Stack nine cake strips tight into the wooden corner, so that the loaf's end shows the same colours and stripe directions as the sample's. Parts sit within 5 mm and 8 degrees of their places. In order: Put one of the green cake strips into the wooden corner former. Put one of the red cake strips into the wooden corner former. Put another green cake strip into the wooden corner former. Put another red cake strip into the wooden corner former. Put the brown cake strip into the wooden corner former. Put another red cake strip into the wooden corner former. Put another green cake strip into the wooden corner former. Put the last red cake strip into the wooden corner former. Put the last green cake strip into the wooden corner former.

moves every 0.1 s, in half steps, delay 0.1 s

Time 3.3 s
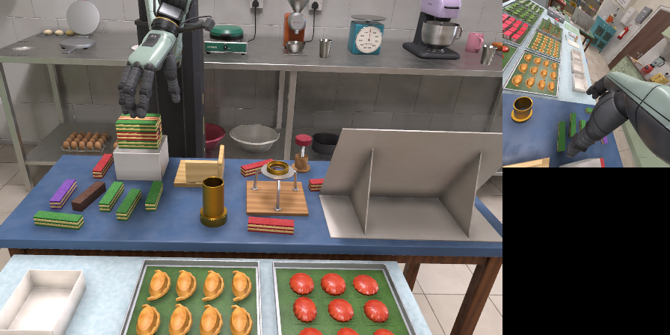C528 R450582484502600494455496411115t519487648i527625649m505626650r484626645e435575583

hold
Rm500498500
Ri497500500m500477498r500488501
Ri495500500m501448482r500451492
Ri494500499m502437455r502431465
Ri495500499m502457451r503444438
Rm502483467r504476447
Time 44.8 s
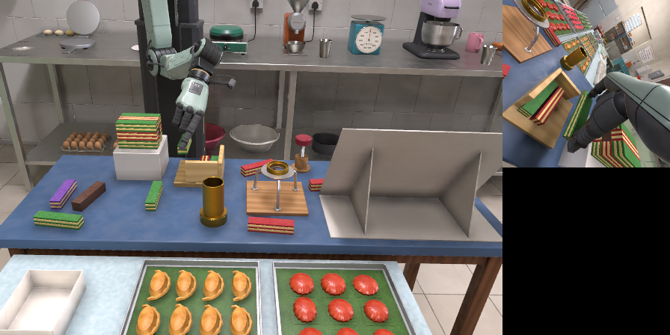C528 R460624524465594493503493400074t520493649i519618651m508554576r487551568e426592624

R515538505
R508522502
hold
hold
hold
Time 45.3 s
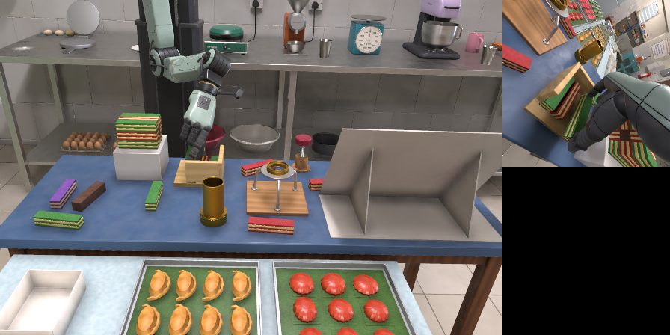C528 R463631525464593499502500400073t519493649i520618650m508554576r486552568e427592623

R505520497
R509536496
R509534498
R508522500500500500500
R512512500
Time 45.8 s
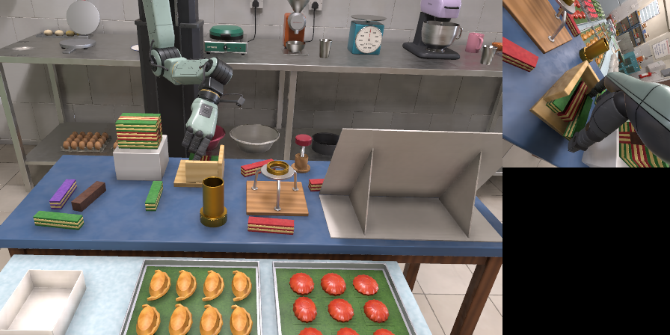C528 R465638525464593499502500400073t519493649i520618650m508554576r486552568e428592623

R516504501
R514502501
R510500500
R506500499
Rt501516503
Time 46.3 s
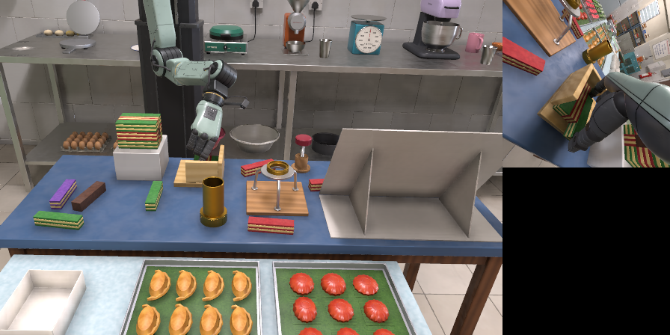C528 R468639525464593499502500400074t519493649i519617650m508554576r486552568e429591622

hold
hold
Rt501508502i501493502
Rt500500499i500499500
Rt500499500i500501500
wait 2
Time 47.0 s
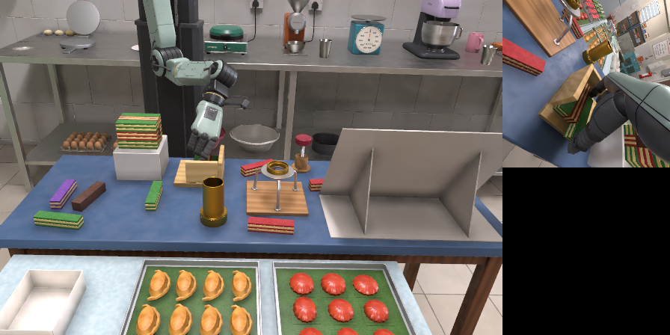C528 R468638525464593499502500400077t518490648i519620650m508554576r486552568e429591621

Rt501500500i500501500
Rt501497499i501504499m500500501r500500501
Rt501496499i501506498m500499506r500498505
Ri502506498m500498509r500497508
Rm500499509r500497508
Ri501505498m500500507r500499506
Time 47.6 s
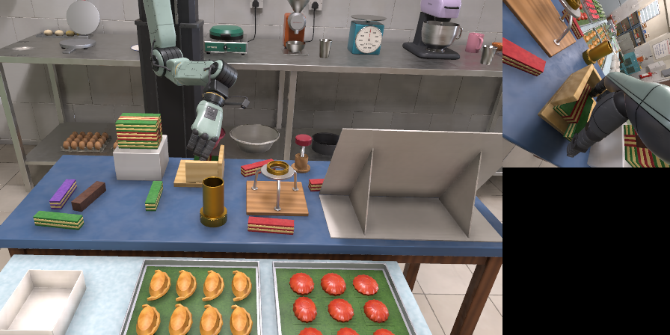C528 R468638525464593499502500400082t519487647i520623649m508552583r487549574e429591621

R498496502492500500500i500506498
R495492505478500500500m500500502r500500502
R494488509465500499500i500503499m500500501
R494488511463500501500i500499500
R495486505461500500500i500497501
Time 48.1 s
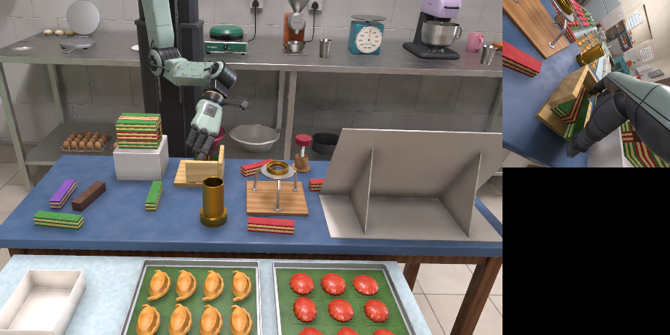C528 R467636525464592482502481402084t519487647i520627648m508552589r487548579e423593630

R498486498462500499500
R500488492467500500500
R501490484477500502500
R502494480486500499500
R502498480
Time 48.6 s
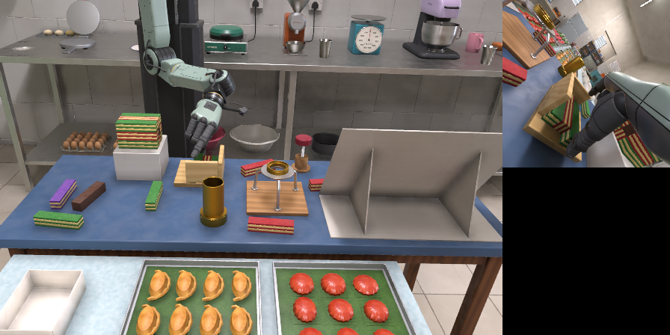C528 R467632522465583457502454411083t519486647i520625648m508552589r487548579e420593633

R501500484
R500500488
hold
R500500498t501502501
hold
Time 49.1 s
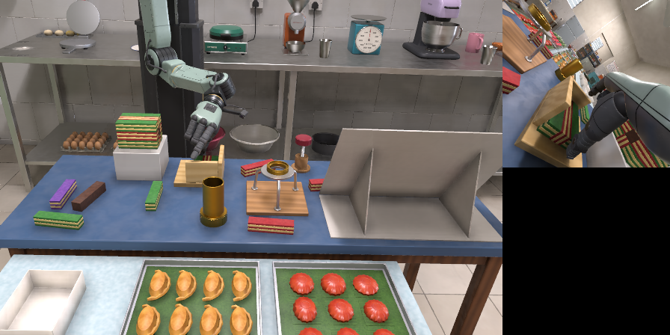C528 R467632519465583456501453412085t519485647i520625648m508552589r487548579e421593632

Rt501503501
Rt501504501
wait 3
Rt502503501
Rt502502501
hold
Rt501502501
Rt502503501
Rt502504501
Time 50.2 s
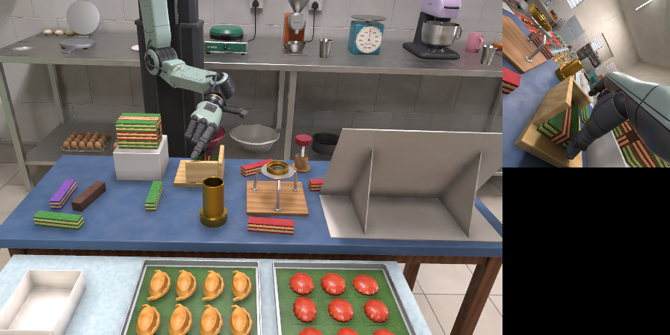C528 R467632519465583456501454411085t519485646i520625648m508552589r487548579e421593632

hold
Rt501500500
Rt501498499
Rt500496499
Rt500495498
Rt500500501
Rt500504502
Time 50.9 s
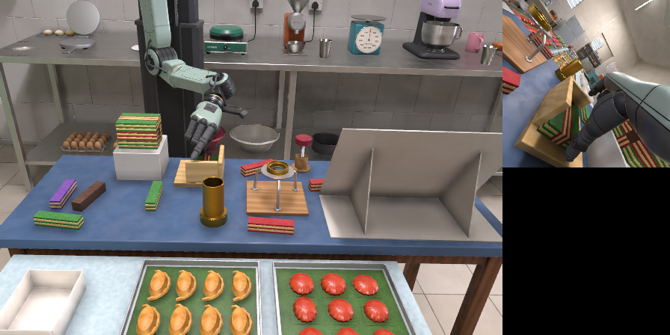C528 R467632519465583456501453412088t520481645i520625648m508552589r487548579e421593632

Rt500506502
hold
R499498504t500503501
R499498514t501504502
R498492520t500504501
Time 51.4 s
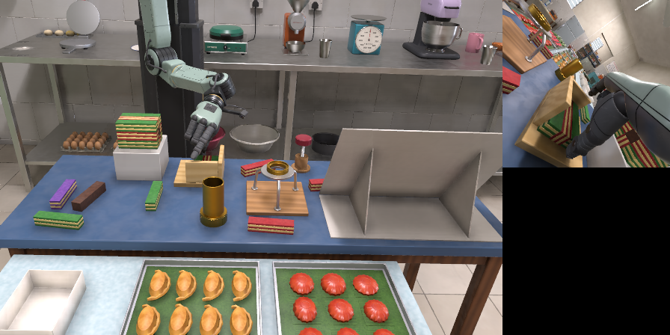C528 R467632519465583456501453412084t520486647i520625648m508552589r487548579e421593633

R498480522t500501500
R503466517500496500500
R511456508500488498500
R520456502501480496500
R529460498501472496500
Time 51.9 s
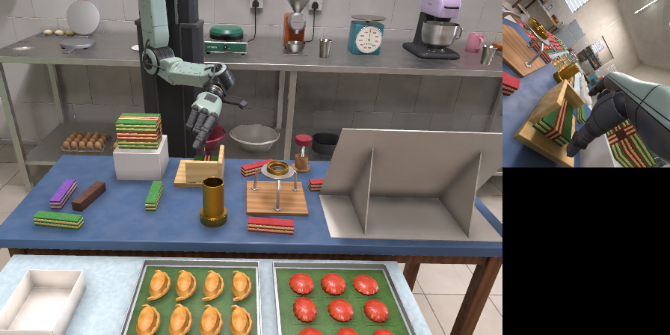C528 R469624523469583454507453412082t520488647i520625648m508552589r487548579e417594636

R537462497501468494500
R542464496499464494500
R545468497499464494500
R549472498499464496500
R556474497496462497500
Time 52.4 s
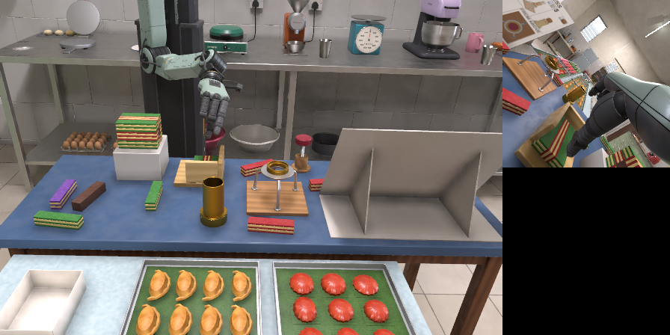C528 R481614522489584447532453418082t520488647i520625648m508552589r487548579e415594638

R560480496498462498500
R564486496500462500500
R567490493502462500500
R571494492504464503500
R573498490503464505500
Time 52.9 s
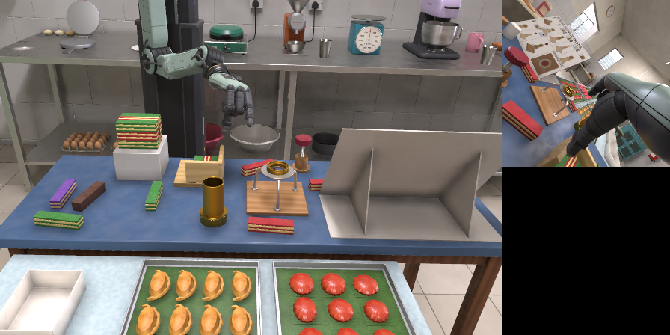C528 R499610521507584446559453434082t520488647i520625648m508552589r487548579e420593632

R575498490505462505500
R575496490505462505500
R575494492507464507500
R577496493506464509500
R577498493508464510500
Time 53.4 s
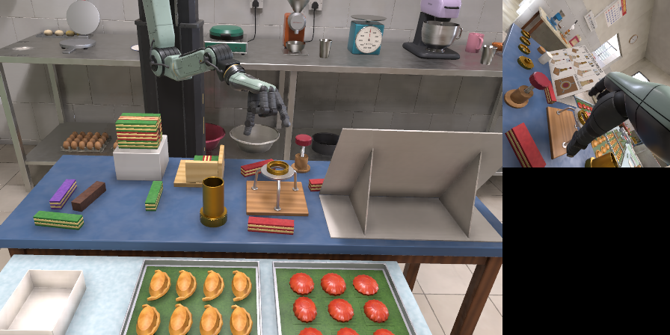C528 R520608519518587454581460457082t520488647i520625648m508552589r487548579e432590618

R577502493510466512500
R577504493511466514500
R575506492513468515500
R573508492515470517500
R571508494515472519500
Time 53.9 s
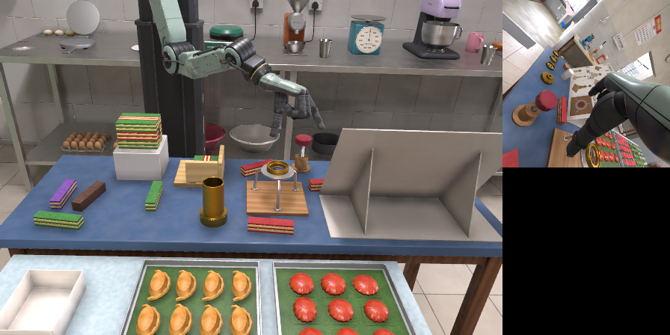C528 R539609518519592467594473480082t520488647i520625648m508552589r487548579e445583603

R565504499517474520500
R560500504518476522500
R554492507517478520500
R549484512515478517500
R540476512512478513500
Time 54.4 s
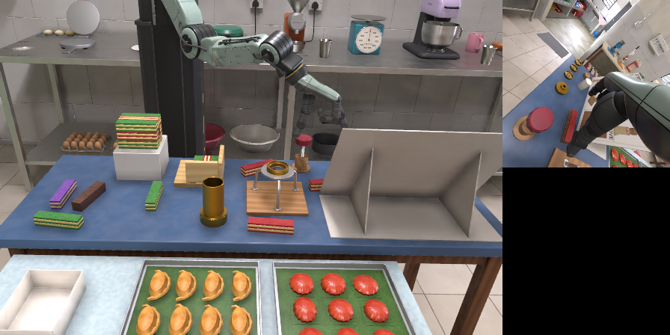C528 R558610519505599485600496503082t520488647i520625648m508552589r487548579e468560583

R533470511509480506500
R521476508505486503500
R509486504
hold
hold
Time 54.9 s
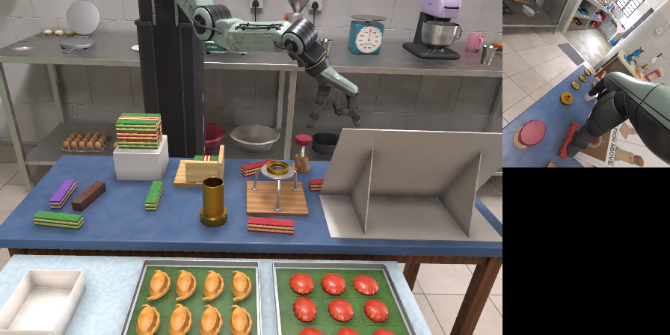C528 R564605522501600491599501516082t520488647i520625648m508552589r487548579e474550578

R500500500
hold
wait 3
B505500500
B516500500
B528500500
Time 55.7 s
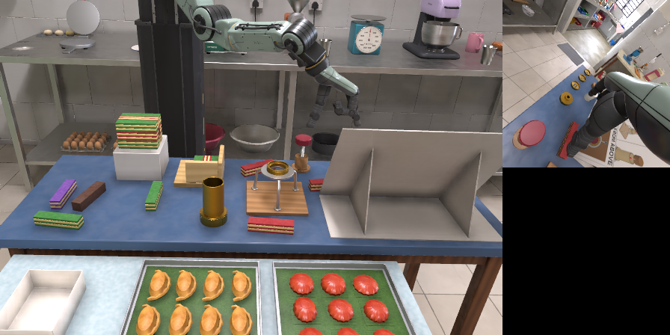C528 R564604521501600491599500516082t520488647i520625648m508552589r487548579e474550575

B534500500
B530500500
B518500500
hold
hold
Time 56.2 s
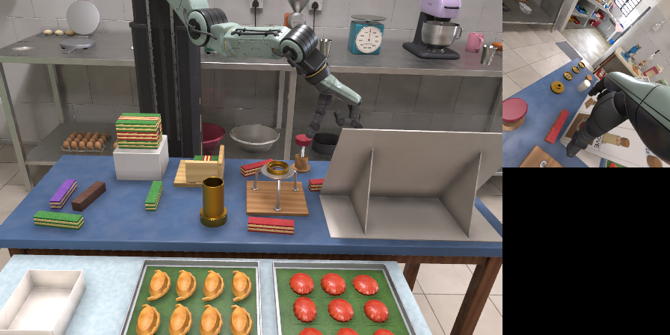C528 R562606505501600492599500516082t520488647i520625648m508552589r487548579e472550563

hold
hold
hold
hold
hold
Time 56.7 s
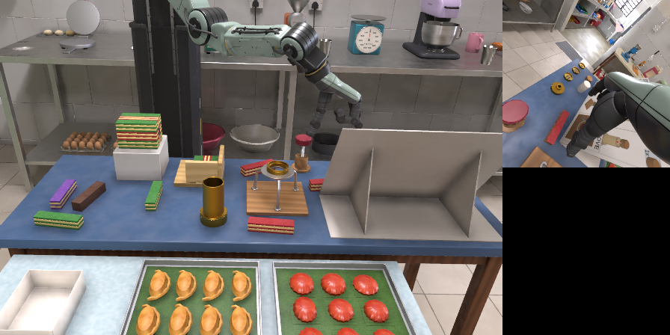C528 R562605506501600492599500516082t520488647i520625648m508552589r487548579e472550563

hold
hold
hold
hold
hold
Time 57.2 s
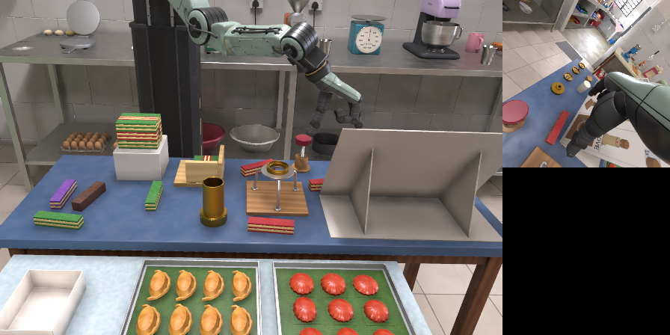C528 R562605506501600491599500516082t520488647i520625648m508552589r487548579e472550563

hold
R500504500
R498520500e500518500
R498536500e500536500
R500548500e500544500
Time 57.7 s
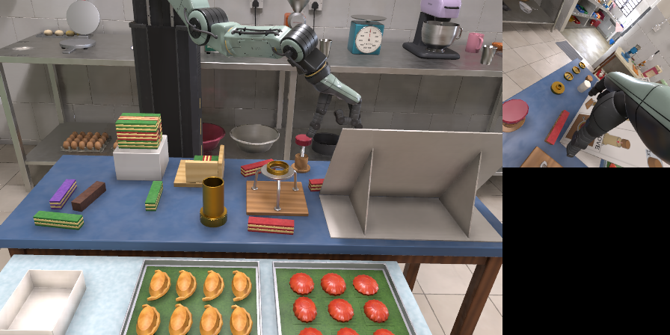C528 R562608507501600491599500516082t520488647i520625648m508552589r487548579e472554563

R502548500e500542500
R500544500e500540500
R498534500e500540500
R498520500e500534500
R500506500
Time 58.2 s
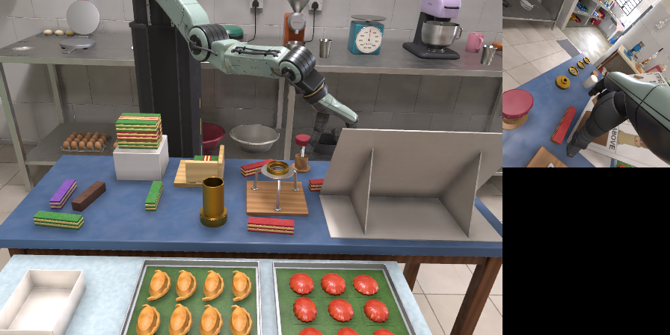C528 R562620506501600491599500516082t520488647i520625648m508552589r487548579e472565563

hold
hold
hold
hold
hold
hold
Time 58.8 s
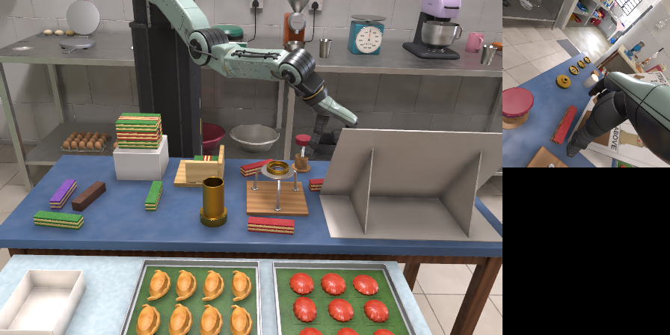C528 R562620506501600491599500516082t520488647i520625648m508552589r487548579e472565563

hold
R500522502
R500544500
R500548500
R500536500
R498520502
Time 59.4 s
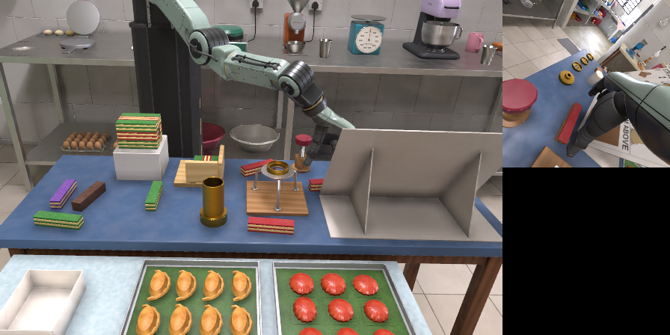C528 R562629506501600492599501516082t520488647i520625648m508552589r487548579e473564563

hold
hold
hold
hold
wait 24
R500522500
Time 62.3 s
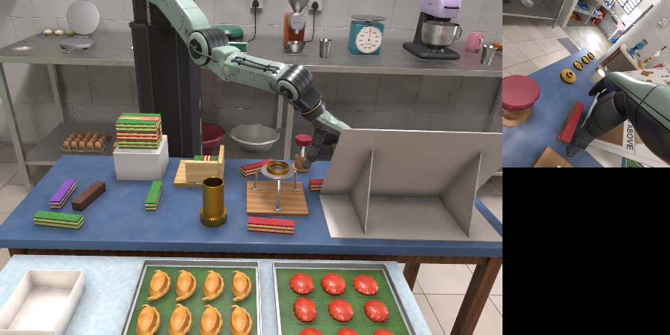C528 R562630507501600491599500516082t520488647i520625648m508552589r487548579e472565563

R500542498
R501548496
R501542496
R500532498
R500520500
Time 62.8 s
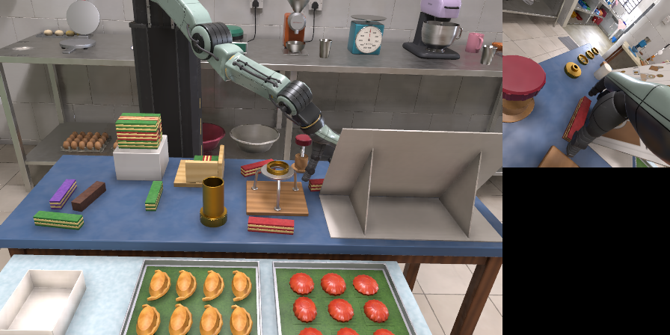C528 R562641506501600492599501516082t520488647i520625648m508552589r487548579e475559560

R500508500
hold
hold
R500500500
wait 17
Rt500504501i500492501
Rt500508501i500490501
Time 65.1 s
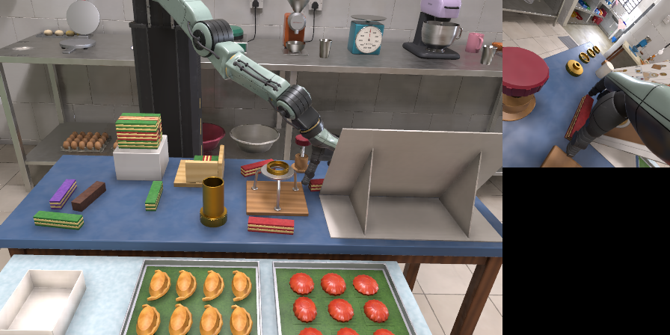C528 R562642506501600491599500516082t520488647i520624649m508552589r487548579e475558560

Rt500510501i500492501
Rt500501501
Rt500507503i500490502m500500498r500500498
Rt500512504i500483503m500500496r500500496
Rt500516504i500483503
